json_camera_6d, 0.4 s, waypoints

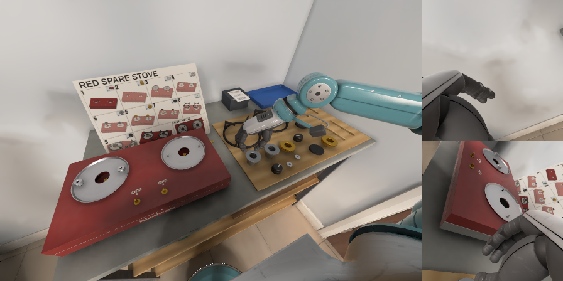R 128 23 455, 0 69 72, -99 -8 8, 24, tips 15 27 124, 24 66 125, 7 66 125. L -643 98 279, 0 70 72, 65 54 -53, 96, tips 15 12 123, 24 -102 126, 6 -107 125. Base. Head -23 46. Camera 1276, 0 -70 -72
{"right": {"position": [0.128, 0.023, 0.455], "rotation": [-0.114, 0.715, -0.690, -0.993, -0.084, 0.077], "gripper": 0.024, "thumb": [0.015, 0.027, 0.124], "index": [0.024, 0.066, 0.125], "middle": [0.007, 0.066, 0.125]}, "left": {"position": [-0.643, 0.098, 0.279], "rotation": [0.757, -0.471, 0.454, 0.654, 0.542, -0.528], "gripper": 0.096, "thumb": [0.015, 0.012, 0.123], "index": [0.024, -0.102, 0.126], "middle": [0.006, -0.107, 0.125]}, "base": [0.000, 0.000, 0.000], "head": [-0.398, 0.799]}

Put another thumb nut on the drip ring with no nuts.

{"right": {"position": [0.279, 0.025, 0.492], "rotation": [0.262, 0.691, -0.674, -0.965, 0.190, -0.180], "gripper": 0.024, "thumb": [0.015, 0.027, 0.124], "index": [0.024, 0.066, 0.125], "middle": [0.007, 0.066, 0.125]}, "left": {"position": [-0.643, 0.098, 0.279], "rotation": [0.756, -0.470, 0.455, 0.654, 0.542, -0.528], "gripper": 0.096, "thumb": [0.015, 0.012, 0.123], "index": [0.024, -0.106, 0.124], "middle": [0.007, -0.107, 0.125]}, "base": [0.000, 0.000, 0.000], "head": [-0.396, 0.800]}
